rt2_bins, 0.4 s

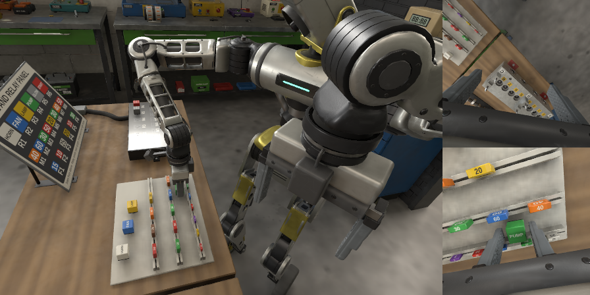R 334 -204 18, 0 0 -100, -58 -82 0, 42. L 464 192 368, 0 0 -100, 0 100 0, 110. Base. Camera 695 229 634, -62 -48 -62, -65 75 8

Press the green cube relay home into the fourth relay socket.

0 128 128 127 128 128 128 158 128 128 128 128 128 128 0 128 128 128
